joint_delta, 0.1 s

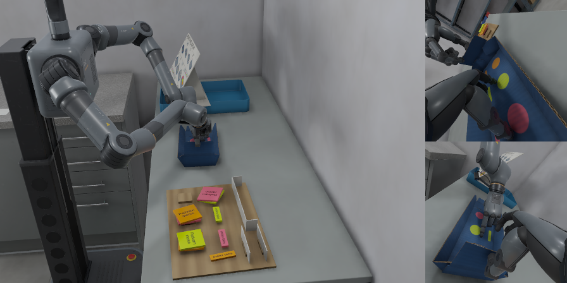R joints 35 41 -53 107 66 -49 -17, 513 12 99, 3 15 -99, 29 94 15, 34, tips 17 12 110, 27 80 112, 6 44 75, -13 40 67. L joints 66 64 -106 106 72 -7 -30, 521 147 15, 31 1 -95, -7 100 -1, 71, tips 17 12 122, 29 -108 123, 6 -44 75, -13 -40 67. Torso joints 769. Base. Camera 454 -1511 909, 6 88 -47, 100 -9 -3

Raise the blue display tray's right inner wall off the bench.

R509506508505513489503517t500486513i501512513m500500500r500500500 L484483504472493496507485t506497501i500501500m500500500r500500500 T499 B500500500
